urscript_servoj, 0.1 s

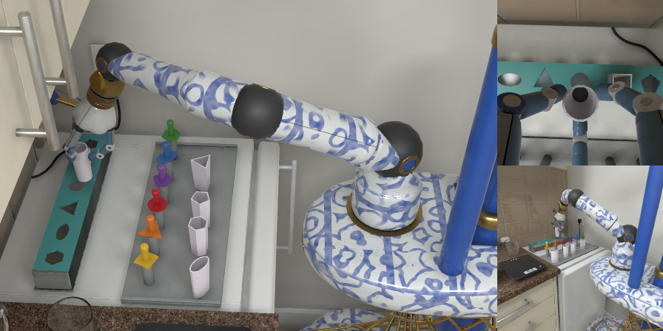R joints 150 -57 111 74 68 64 78, 709 -46 1009, 41 2 -91, -43 -88 -21, 36, tips 0 -26 146, 23 13 146, -22 13 146. Torso joints 523. Base. Camera 278 1158 2091, 4 -74 -68, -100 -6 0
servoj([2.6230, -0.9884, 1.9296, 1.2899, 1.1906, 1.1197, 1.3622])
rq_move(190)
set_thumb([0.000, -0.026, 0.146])
set_index([0.023, 0.013, 0.146])
set_middle([-0.022, 0.013, 0.146])
set_torso([0.523])
set_base([0.000, 0.000, 0.0000])

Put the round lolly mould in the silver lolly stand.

servoj([2.6514, -1.0245, 1.9449, 1.2347, 1.2080, 1.1101, 1.3832])
rq_move(217)
set_thumb([0.000, -0.022, 0.145])
set_index([0.018, 0.011, 0.144])
set_middle([-0.017, 0.010, 0.144])
